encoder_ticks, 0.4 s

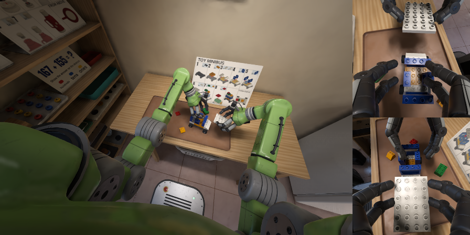R joints 12 -21 94 35 88 -129 58, 519 -123 138, 13 63 -76, 98 -21 0, 56, tips 18 -37 136, 18 36 136, -18 37 136, -18 -37 136. L joints -9 11 69 24 83 -130 52, 555 -20 119, -12 -56 -82, -98 21 0, 50, tips 18 33 147, 18 -33 147, -18 -33 146, -18 33 147. Torso joints 661. Base. Head 15 56. Camera 103 18 697, 54 15 -83, 26 -96 0
2182,1804,3116,2445,3049,578,2712,56,18,-37,136,18,36,136,-18,37,136,-18,-37,136,1950,2173,2831,2322,2993,570,2645,50,18,33,147,18,-33,147,-18,-33,146,-18,33,147,661,0,0,2048,2221,2680

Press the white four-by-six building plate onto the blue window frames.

2182,1804,3117,2446,3049,578,2712,56,18,-36,136,18,36,136,-18,14,129,-18,-14,129,1950,2171,2843,2319,2998,563,2652,50,18,33,147,18,-33,147,-18,-33,146,-18,38,147,661,0,0,2048,2222,2680
